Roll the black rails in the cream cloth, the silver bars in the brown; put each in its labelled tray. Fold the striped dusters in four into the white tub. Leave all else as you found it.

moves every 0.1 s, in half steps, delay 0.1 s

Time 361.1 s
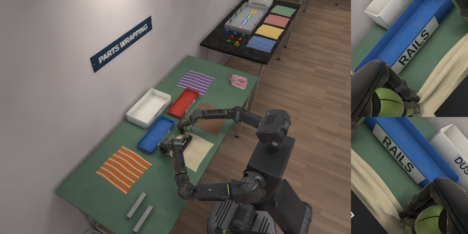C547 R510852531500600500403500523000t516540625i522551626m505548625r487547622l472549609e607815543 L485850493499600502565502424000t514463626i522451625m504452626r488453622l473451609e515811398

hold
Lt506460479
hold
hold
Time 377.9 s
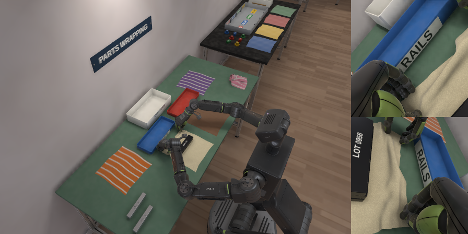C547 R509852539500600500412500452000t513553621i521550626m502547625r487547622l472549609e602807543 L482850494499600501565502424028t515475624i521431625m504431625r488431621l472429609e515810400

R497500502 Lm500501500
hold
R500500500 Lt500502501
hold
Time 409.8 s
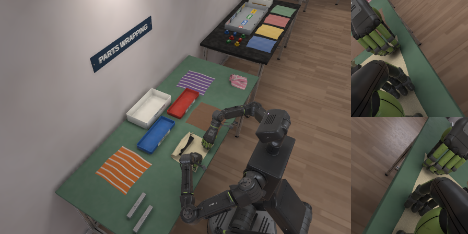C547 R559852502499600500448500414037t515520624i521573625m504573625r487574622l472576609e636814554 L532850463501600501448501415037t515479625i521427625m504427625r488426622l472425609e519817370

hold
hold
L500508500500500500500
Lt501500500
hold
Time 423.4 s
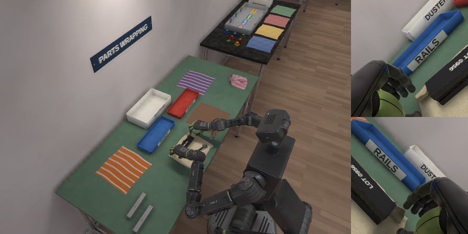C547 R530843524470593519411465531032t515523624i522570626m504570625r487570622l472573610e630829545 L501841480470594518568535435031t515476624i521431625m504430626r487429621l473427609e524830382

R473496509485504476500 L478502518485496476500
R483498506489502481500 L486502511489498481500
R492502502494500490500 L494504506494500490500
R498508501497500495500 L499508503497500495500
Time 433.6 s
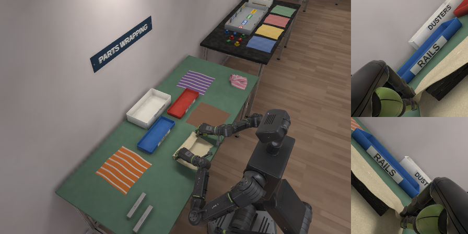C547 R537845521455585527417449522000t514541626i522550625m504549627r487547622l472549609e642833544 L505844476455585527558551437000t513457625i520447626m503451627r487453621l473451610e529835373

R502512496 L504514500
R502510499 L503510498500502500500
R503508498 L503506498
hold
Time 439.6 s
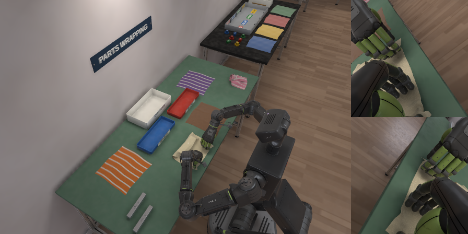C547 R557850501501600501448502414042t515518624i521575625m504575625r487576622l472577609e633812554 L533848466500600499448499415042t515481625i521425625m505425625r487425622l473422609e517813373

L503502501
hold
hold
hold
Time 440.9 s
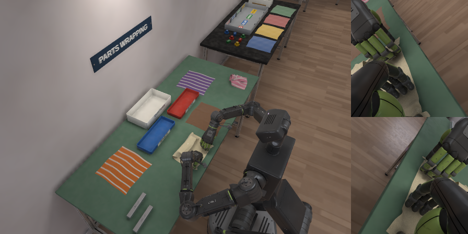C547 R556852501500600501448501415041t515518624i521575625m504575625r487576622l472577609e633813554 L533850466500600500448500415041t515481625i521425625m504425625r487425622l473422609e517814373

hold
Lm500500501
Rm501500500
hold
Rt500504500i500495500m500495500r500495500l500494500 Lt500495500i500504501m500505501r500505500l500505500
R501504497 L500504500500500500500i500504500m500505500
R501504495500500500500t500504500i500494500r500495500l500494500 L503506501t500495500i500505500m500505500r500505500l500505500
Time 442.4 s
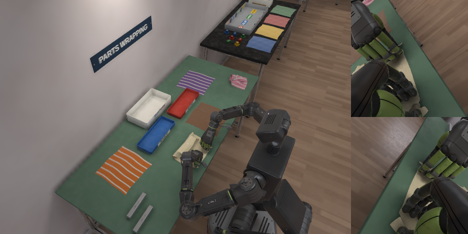C547 R555852499499600498448498415020t515526624i521562626m504562625r487562622l472562609e632813553 L534850468501600502448503414018t515472625i521439626m504439625r487439622l473436609e517815374

R499504494497500502500t500505500i500493499m500495500r500495500l500496500 L505504504t501492499i500507499m500506500r500505500l500505500
R500504493t500505500i500494500m500495500r500495500l500496500 L505504504503500498500t501492499i500507499m500506499r500505500l500505500
R500504493t500505500i500495500m500495500r500495500l500495500 L505504504m500506500r500505500l500505500
R499504494497498502500t500505500i500495500m500495500r500495500l500495500 L505504504503500498500t500494500i500505500m500506500r500506500l500505500
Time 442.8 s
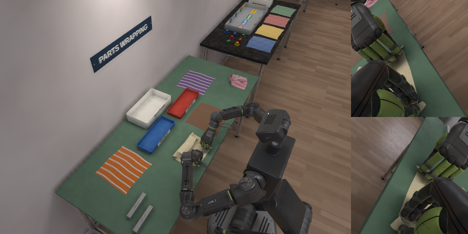C547 R555852498498600497448496415009t515530624i521554626m504556625r487556622l472557609e632814553 L535850469502600504448505415003t515465625i521447625m504446626r487445622l473442609e518816374

R499504494t500505500i500494499m500495500r500495500l500495500 L505504504t500494500i500505499m500505500r500506500l500505500
R499504494t500506500m500495500r500494500l500495500 L504504502503502498500t500493500m500505500r500505500l500505500
R500504496497500499500t500506500m500495500 L503504501t501492499l500504500
Rt501505500 Lt501489496i499505498m501504498l500503500
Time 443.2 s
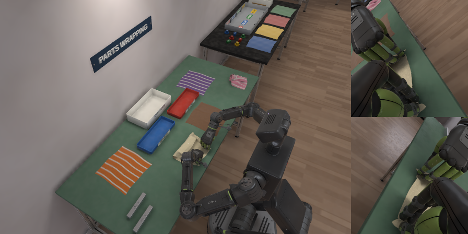C547 R554851497497600496448495415000t514534625i522548625m504550626r487549622l472551609e632814553 L535850470503600506448507415000t514463626i521450626m504450626r487451622l472448609e518816374

Rt501509497i499495498m500498498 Lt502482494i499509497m501506497
R502504499t502516495i498492497m500496498 L502504499t503477491i498512495m501507496
Rt503521492i498489495m501495497
hold
hold
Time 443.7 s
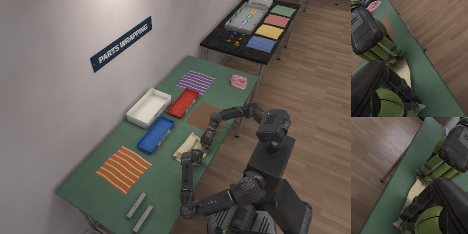C547 R554851497497600495448494415000t514535625i521548625m504547625r487547622l472549609e632815553 L535850470504600507448508415000t514462625i520450626m504451626r487453622l472451609e518816374

hold
hold
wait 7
R498494501 L497494502497500499500
R495486503501500497500 L491482505495498499500
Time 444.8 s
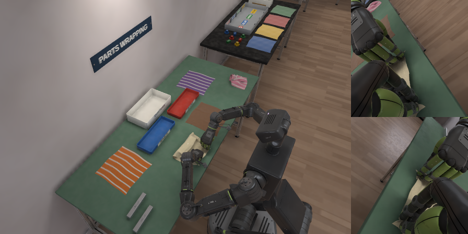C547 R554851497497600495448494415000t514536625i521549625m505548625r487547622l472549609e632815553 L535850470504600506448507415000t514462625i520450626m504451626r487453622l472451609e518816374

R490472506500500496500 L486466508493498497500
R486462508499500494500 L483456510493500497500
R485456509499500494500 L483452510493500497500
R485456509499500494500 L483452510495500496500
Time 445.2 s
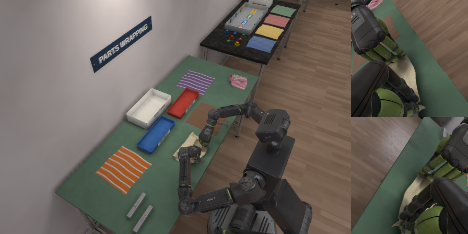C547 R551845499501600494448496415000t514536625i521549625m505548625r487547622l472549609e628812553 L532843472506600501448504414000t514462625i520450626m504451626r487453622l472451609e516813378

R484456508499500494500 L481454511495500496500
R480458510500500496500 L480456513495500496500
R478462514500500496500 L476460515496500498500
R476466515499500494500 L473464517496500498500
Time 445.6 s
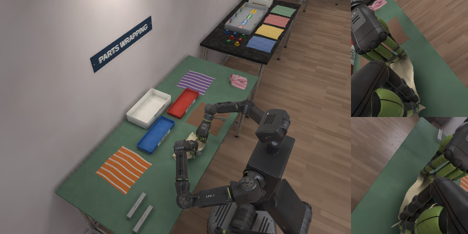C547 R547836502505600493448497415000t514536625i521549625m505548625r487547622l472549609e622808553 L527833475509600497449503414000t514462625i520450626m504451626r487453622l472451609e514808384

R471468518499500494500 L468466520495500496500
R468472517499500494500 L466470521495500496500
R467476518500500496500 L464476522496500498500
R466480521500500496500 L464480522498500497500
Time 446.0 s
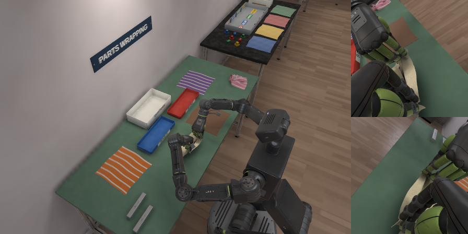C547 R540830506510599492448498415000t514536625i521549625m505548625r487547622l472549609e615804551 L520826479512599494449501414000t514462625i520450626m504451626r487453622l472451609e512803392

R466484521499500494500 L462484523495500496500
R466486521 L461486524495500496500
R471490518501500497500 L468490520
R481494511499500498500 L480494513499500498500
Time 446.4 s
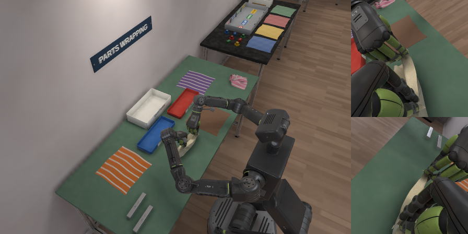C547 R532827511514599491448499415000t514536625i521549625m505548625r487547622l472549609e607801548 L511823485516598491449500414000t514462625i520450626m504451626r487453622l472451609e513799402

R492498502 L491496505
R499498498
L503498498499500503500
hold
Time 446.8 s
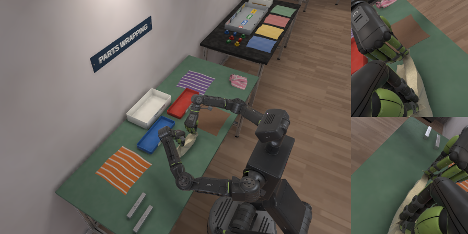C547 R530827511515598490448499415000t514536625i521549625m505548625r487547622l472549609e604800546 L509823486516598490448500414000t514462625i520450626m504451627r487453622l472451609e513798405

hold
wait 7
L502498496
R505496497 L504498495 B502500500
R510496494 L509498495 B505500500
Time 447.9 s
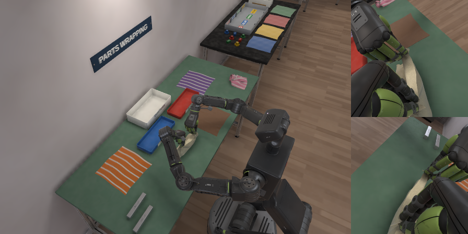C547 R530827512515598490448499415000t514536625i521549625m505548625r487547622l472549609e604800546 L510823486515598490448499414000t514462625i520450626m504451627r487453622l472451609e513798405

R512498493 L512498493 B507500500
R514500492 L514498492 B508500500
R517498490 L519498489 B509500500
R522498486e512498509 L522496486e496500482 B511500500
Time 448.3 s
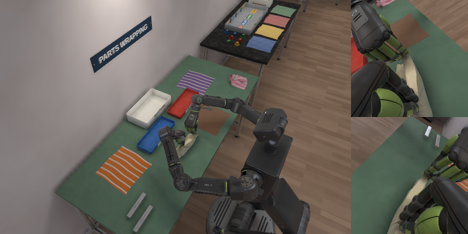C547 R530827512515598490448499415000t514536625i521549625m505548625r487547622l472549609e604801548 L509823486515598490448499414000t514462625i520450626m504451627r487453622l472451609e510799404

R524498485 L524496485 B513500500
R523498484499500498500 L524498485 B514500500
R525500483 L526498484 B514500500
R529500482 L526498482 B515500500
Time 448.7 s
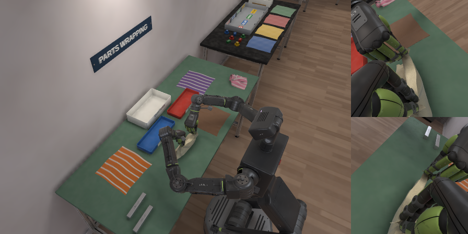C547 R530827512515598490448499415000t514536625i521549625m505548625r487547622l472549609e602801553 L510823486515598490448499414000t514462625i520450626m504451627r487453622l472451609e505799403

R530498484 L528498481 B516500500
R527498483 L529498482 B516500500
R527498483 L527498483 B515500500
R529498482 L527496483 B515500500
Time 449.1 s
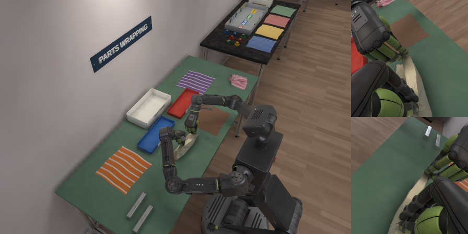C547 R530827512515598490448499415000t514536625i521549625m505548625r487547622l472549609e601803559 L510823486515598490448499414000t514462625i520450626m504451627r487453622l472451609e499801402

R526498482 L527496483 B515500500
R524498485 L526498484 B514500500
R522498486 L522498486 B513500500
R522498486 L519498486 B511500500
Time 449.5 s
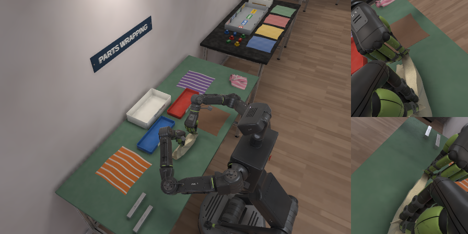C547 R530827512515598490448499415000t514536625i521549625m505548625r487547622l472549609e599804563 L510823486515598490448499414000t514462625i520450626m504451627r487453622l472451609e494802401

R519498489 L518498487 B510500500
R517498490 L517498490 B509500500
R513498490 L514498492 B507500500
R509498495 L509498495 B505500500
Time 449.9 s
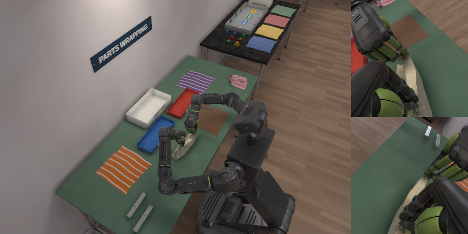C547 R530827512515598490448499415000t514536625i521549625m505548625r487547622l472549609e598804567 L509823486515598490448500414000t514462625i520450626m504451627r487453622l472451609e490803401

R507498496 L507496496
L505498497
hold
hold
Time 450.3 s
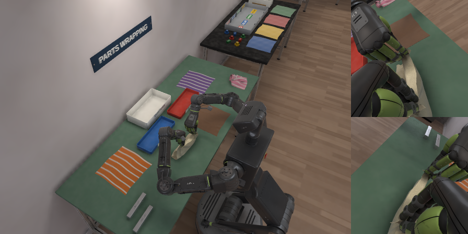C547 R530827511515598490448499415000t514536625i521549625m505548625r487547622l472549609e597804568 L510823486515598490448500414000t514462625i520450626m504451627r487453622l472451609e489803401

hold
hold
hold
hold
hold
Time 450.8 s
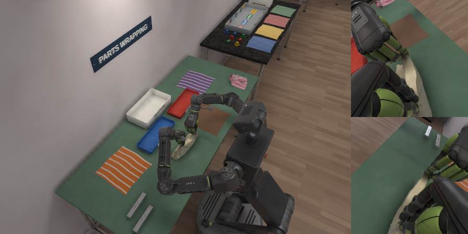C547 R530827512515598490448499415000t514536625i521549625m505548625r487547622l472549609e597804568 L510823486516598490448500414000t514462625i520450626m504451627r487453622l472451609e489803401

hold
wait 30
R495498503498500497500 L495498503498500497500
R486498508495500491500 L486500508495500491500
R478502511492500486500 L478504514492500486500
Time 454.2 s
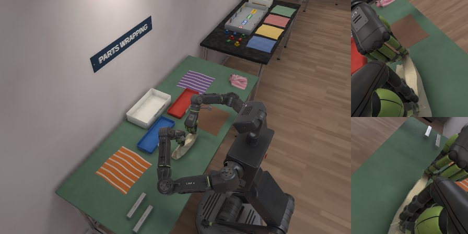C547 R530827512516598489447499415000t514536625i521549625m505548625r487547622l472549609e596804567 L509823486517598489448500414000t514462625i520450626m504451627r487453622l472451609e489803402

R473504514490500483500 L474508516492500484500
R473504514491500482500 L474510516491500482500
R475506513492498484500 L476510515490502483500
R478512514491498485500 L476512515491502485500
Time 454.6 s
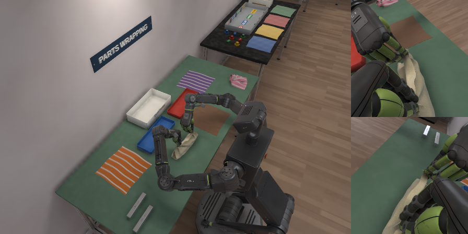C547 R525828515528594482447500415000t514536625i521549625m505548625r487547622l472549609e590805564 L504825489529594483448500414000t514462625i520450626m504451627r487453622l472451609e489804408

R478516514491500485500 L476516515491500485500
R481518511491500485500 L478520514491500485500
R483520510491500485500 L481522511490500487500
R483522510491500485500 L483524510489500486500
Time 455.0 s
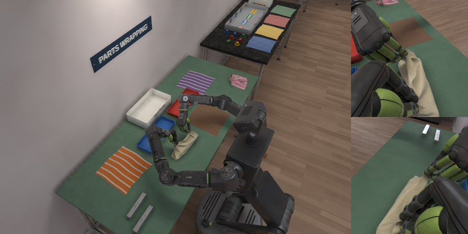C547 R520832518540588476448500415000t514537624i521549625m505545624r487547622l472549609e583806560 L499829493540588476448501415000t514462625i520450626m504451627r487453622l472451609e491804417

R485522507491500485500 L485524509491500485500
R487524506492500484500 L486526508491500485500
R490526506493500485500 L487528506492500486500
R493520504494500490500 L492524502494500490500
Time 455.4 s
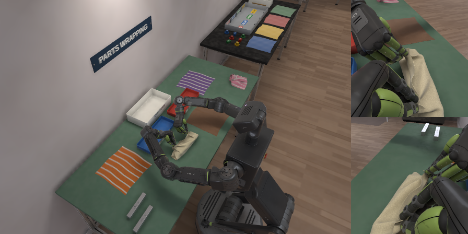C547 R517837520551581469448500415000t514537624i521549625m505545624r487547622l472549609e576807555 L495834495550581469448500415000t514462625i520450626m504451627r487453622l472451609e493805426

R497514502495500491500 L498516501496500493500
L500506500498500497500
hold
hold
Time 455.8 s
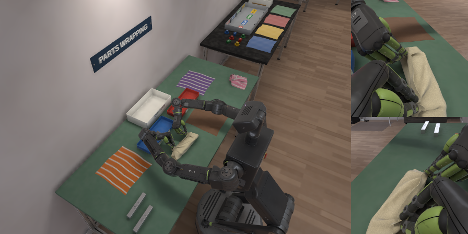C547 R516840520556576466448500415000t514537624i521549625m505545624r487547622l472549609e573808552 L494838495555576466448500415000t514462625i520450626m504451627r487453622l472451609e495805431

hold
hold
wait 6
R500502500 L502500499499500498500
R497506499499500498500 L502504499
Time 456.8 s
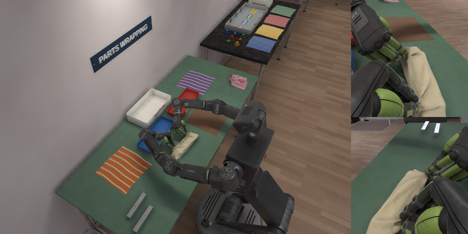C547 R516840521556576466448500415000t514537624i521549625m505545624r487547622l472549609e573808552 L494838495555576466448500415000t514462625i520450626m504451627r487453622l472451609e495805432

R497508499 L500506500499500498500
R498510501499500498500 L500510500498500497500
R498512501499502498500 L502510499
R500512500499500498500 L502510499497500499500
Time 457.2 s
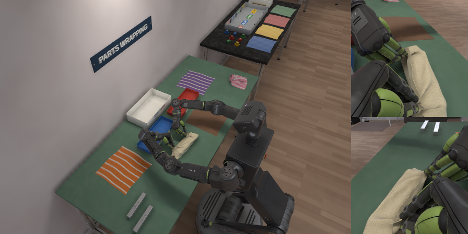C547 R515843521557575466448500415000t514537624i521549625m505545624r487547622l472549609e571808551 L494840496557575465448500415000t514462625i520450626m504451627r487453622l472451609e496805434

R502510499499500498500 L503512498
R501510497499500498500 L505512497499500498500
R502508499499500498500 L504510495
R502504499 L502506496
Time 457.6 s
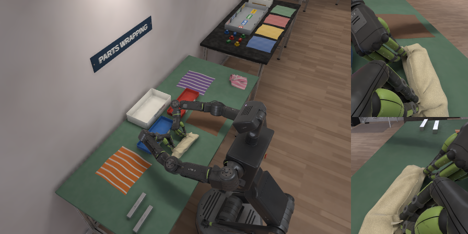C547 R514845521558574465448500415000t514537624i521549625m505545624r487547622l472549609e570809549 L494843496558573464448500415000t514462625i520450626m504451627r487453622l472451609e497806435

hold
L503498498
hold
L503498498
hold
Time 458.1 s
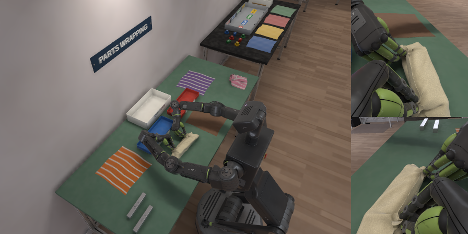C547 R514846521558573465448500415000t514537624i521549625m505545624r487547622l472549609e570809549 L494844496558573464448500415000t514462625i520450626m504451627r487453622l472451609e497807435

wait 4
L504498495
hold
hold
hold
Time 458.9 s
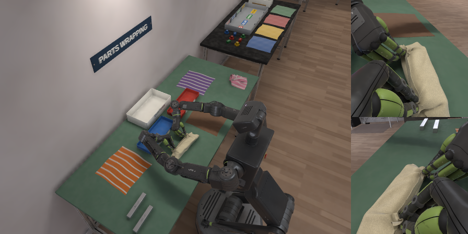C547 R514846521558573465448500415000t514537624i521549625m505545624r487547622l472549609e570809549 L494844495558573464448500415000t514462625i520450626m504451627r487453622l472451609e497807434

R503498498
hold
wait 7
R503498501 L501498497
R504498502t503513496i499494498m499502500r500505501l499504501 L499498494t503485494i501506497m500502497r500496500l499496501
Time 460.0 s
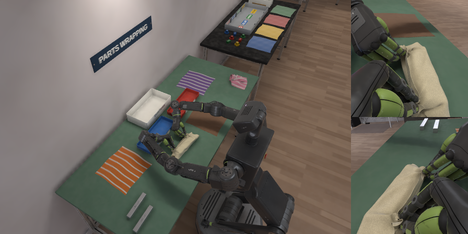C547 R515846521558573464448500415000t514537624i521549625m505545624r487547622l472549609e570809549 L494844495558573464448500415000t514462625i520450626m504451627r487453622l472451609e497807434

R505498504t502498499i500510501m499513502r500511500l498513501 L498498492t502501498i501492501m500488500r499485501l498489501
R505496504t501486500i500521500m499523501r499522501l500524501 L498498492t501515499i501481501m500482499r498474502l499476501
R505496504t501481501i499522500m500523501r500521500 L499496494499500498500t501520500i500480500m501480499r500482500l500481500
R505498504t500484501i500517499m500517500r501514499l501512499 L499496494i500483499m501485499r502491498l501489499
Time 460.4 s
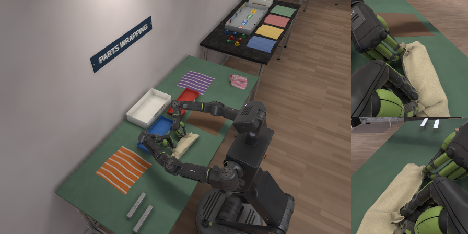C547 R515846522558573465448500415006t515536624i521557626m504556625r487557622l470561610e571809549 L493844494558573464448500415006t515463624i521443626m503441626r486439623l471440611e497807434

R506498506t500493500r501508499l501506499 L500498493t500508500i500492499m500492500r502495498l502494498
R506498506i500502500 L500498493m500497500l501495499
R505498504r500502500 L499498494
R504498502 L498498492
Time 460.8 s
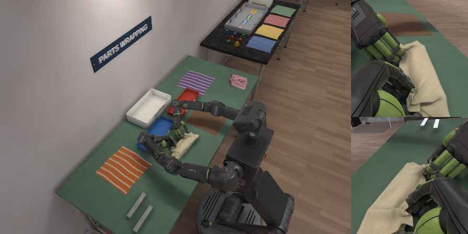C547 R516846524558573464448500415037t515521624i521573625m504573626r488573622l472575610e571809550 L493844493559573464448500415038t515480624i521427625m504427625r488427621l473426609e497807434

R505496504 L499498494
R505496504 L499498494
L501496495
hold
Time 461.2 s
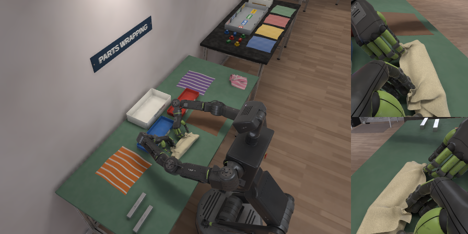C547 R516846525558573464448500415038t515520624i521573626m504573626r488573622l472575610e572809550 L491844492559573464448500415038t515480624i521427625m504427625r488426621l473424609e497806434

hold
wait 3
R499494503501500502500 L497494499502500503500
R495490508503500505500 L491490501507500507500
R493486511506500510500 L487486498509500511500
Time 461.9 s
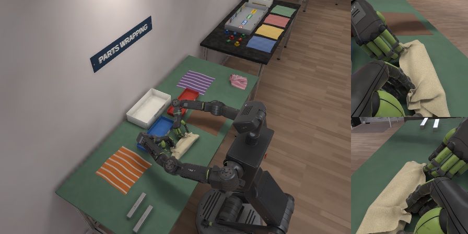C547 R516846525558574465448500415038t515520624i521573626m504573626r488573622l472575610e571809550 L491844492558573464448500415038t515480624i521427625m504427625r488426621l473424609e497806433

R494484513508500514500 L485484495508498514500
R498480513511504514500e519484524 L488482491509494518500e482492459
R505478509514512515500 L492480486508492521500
R509476504518516515500 L495476480506488522500
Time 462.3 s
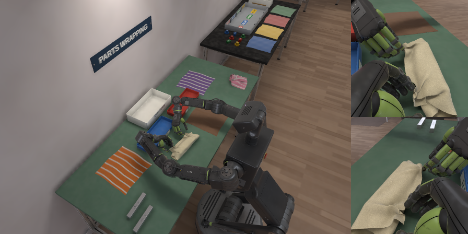C547 R514843529550581469447501415038t515520624i521573626m504573626r488573622l472575610e574806553 L487841492550581470450500414038t515480624i521427625m504427625r488426621l473424609e494805427

R511476503518520515500 L495474477506484522500
R509472504518522515500 L492474472506482522500
R509472504518522515500 L490474469506482522500
R510470501518520515500 L487472468506484522500
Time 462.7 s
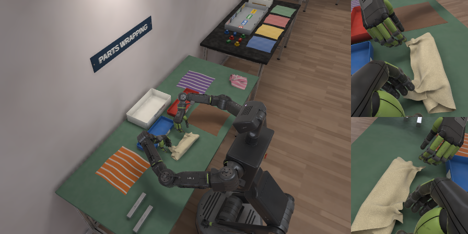C547 R515838530537590475435505424038t515520624i521573626m504573626r488573622l472575610e585805562 L485836488538590479460496409038t515480624i521427625m504427625r488426621l473424609e490804412

R511468498518520515500 L486470466505484523500
R512466500519520516500 L488466461505484523500
R512466500518520515500 L488466458506484522500
R511472498513516511500 L491472466506488517500
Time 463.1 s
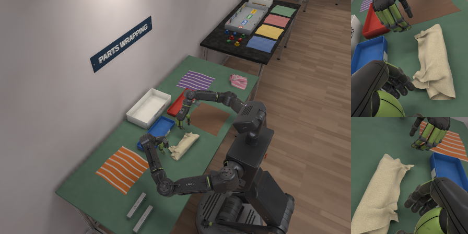C547 R516832531522596484423507436038t515520624i521573626m504573626r488573622l472575610e594801567 L481830480524596487473494404038t515480624i521427625m504427625r488426621l473424609e489802397

R508480498510510508500 L493482476503492512500
R504490500505506504500 L495490489501496506500
hold
hold
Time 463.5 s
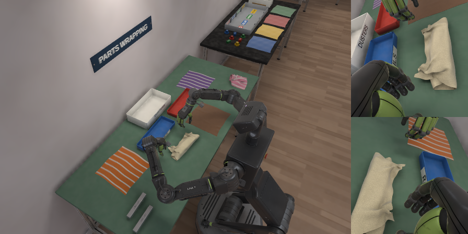C547 R518828531515598490417507444038t515520624i521573626m504573626r488573622l472575610e598799569 L479826475515599491480495402038t515480624i521427625m504427625r488426621l473424609e489800389

R502498499
R501498497t500494500i500505500m500506500r500506500l500506500 Le499494498
R501498490503506501500t500482500i500517500m500517500r500516500l501514499 L501496495501496502500
R500498484504516502500t500475500i500524500m500522500r500523500l500520497 L499496491502492503500
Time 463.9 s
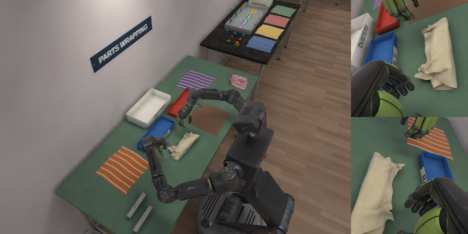C547 R517828531515598490417507444039t515520624i521574626m504574626r488574622l472577610e598799569 L479826475515599491480495402038t515480624i521427625m504427625r488426621l473424609e489800389

R499498475504524502500m500519500r500519500 L497494488500488504500
R497500469505528501500l500508497e498490501 L497494483500486504500
R496498467507530503500l500504498 L497492483503486505500
R496498467506530506500 L496492482502484508500
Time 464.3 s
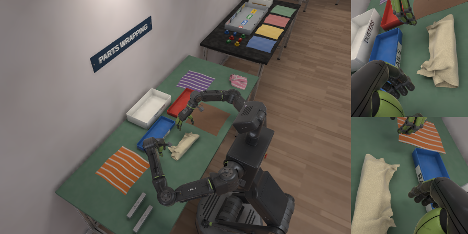C547 R517828526512599491409508459087t515495624i521598626m504597626r487598622l472596607e599798570 L478826473513599493488495401038t515480624i521427625m504427625r488426621l473424609e490799384

R496500467506532506500r500501500 L498494482501484506500
R498500471507532503500 L498494482501484506500
R498500471507530503500 L497494480501484506500
R498500471505530504500 L497492480501486506500
